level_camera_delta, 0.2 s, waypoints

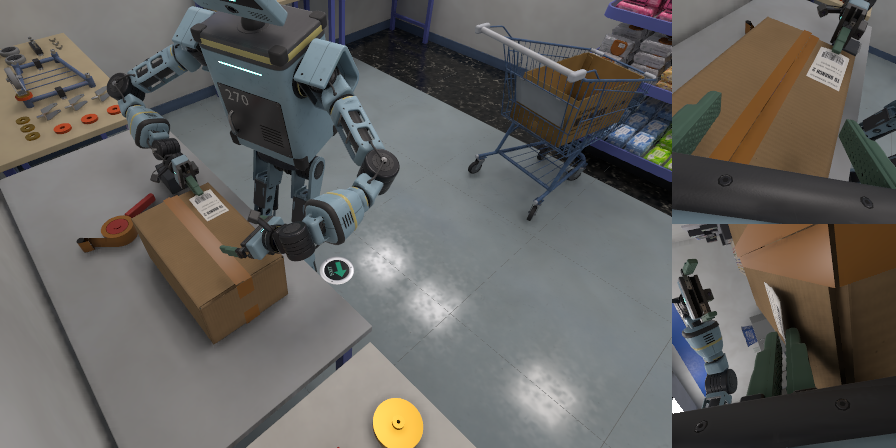R -447 888 970, 62 31 -72, -21 95 22, 6. L -255 794 708, -77 42 48, 53 0 85, 110. Base. Camera 1098, -1 73 68, 100 1 0

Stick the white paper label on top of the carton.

R498496502500500500504 L500499501499501499501 B500500500
